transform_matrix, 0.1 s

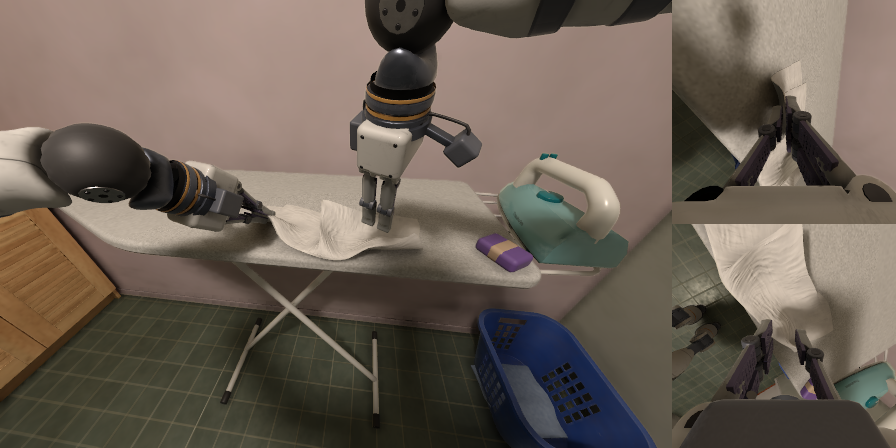R 452 -44 972, 30 -5 -95, 84 -46 28, 29. L 498 175 922, 69 -26 -67, 63 -23 74, 3. Camera 154 7 1151, 82 6 -57, 7 -100 0
right matrix: 0.452 0.842 0.296 0.452 0.887 -0.460 -0.048 -0.044 0.096 0.284 -0.954 0.972; gripper: 0.029
left matrix: 0.349 0.629 0.694 0.498 0.937 -0.233 -0.260 0.175 -0.002 0.741 -0.671 0.922; gripper: 0.003

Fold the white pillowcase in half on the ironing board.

right matrix: 0.305 0.894 0.327 0.451 0.949 -0.314 -0.025 -0.056 0.080 0.318 -0.945 0.974
left matrix: 0.349 0.629 0.694 0.498 0.937 -0.234 -0.259 0.175 0.000 0.741 -0.672 0.923; gripper: 0.000
